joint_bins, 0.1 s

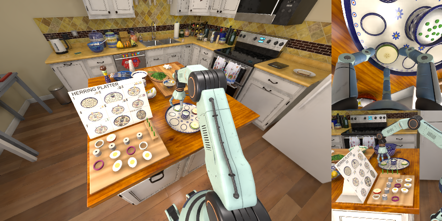R joints 20 43 67 3 63 -131, 573 -214 40, -1 0 -100, -34 94 0, 63, tips 0 -39 147, 34 20 147, -34 20 147. Torso joints 276. Base. Camera 45 172 616, 64 -33 -70, -47 -89 0

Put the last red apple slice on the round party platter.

126 123 128 128 133 130 115 128 126 128 128 128 128 127 128 128 128 128 128 128
